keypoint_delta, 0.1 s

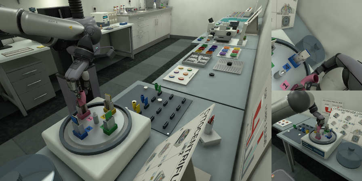R -198 276 444, -2 100 -1, -53 -2 -85, 6, tips 14 25 104, 13 51 106, 5 37 54, -8 36 49. Base. Camera 489, -3 52 85, 100 5 0

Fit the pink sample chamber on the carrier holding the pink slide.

R500514500497499494504500505t500507498i501493498m500500500r500500500 B500500500
